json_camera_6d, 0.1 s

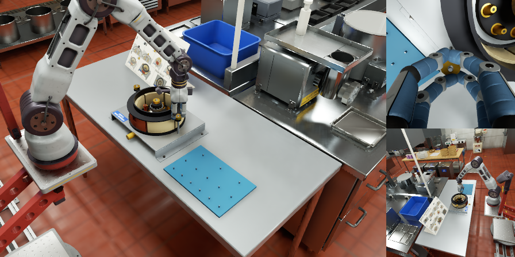R -61 -54 1397, -5 77 64, -11 -64 76, 0, tips 20 -6 148, 18 2 145, -18 11 149, -18 4 142. Base. Camera 1012, 3 -76 -65
{"arm": {"position": [-0.061, -0.054, 1.397], "rotation": [-0.993, 0.036, -0.114, -0.110, -0.642, 0.759], "gripper": 0.000, "thumb": [0.020, -0.006, 0.148], "index": [0.018, 0.002, 0.145], "middle": [-0.018, 0.011, 0.149], "ring": [-0.018, 0.004, 0.142]}, "base": [0.000, 0.000, 0.000]}

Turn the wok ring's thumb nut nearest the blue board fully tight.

{"arm": {"position": [-0.061, -0.056, 1.396], "rotation": [-0.999, -0.029, -0.022, 0.002, -0.651, 0.759], "gripper": 0.000, "thumb": [0.018, 0.019, 0.133], "index": [0.018, -0.024, 0.127], "middle": [-0.018, -0.028, 0.125], "ring": [-0.018, 0.023, 0.128]}, "base": [0.000, 0.000, 0.000]}
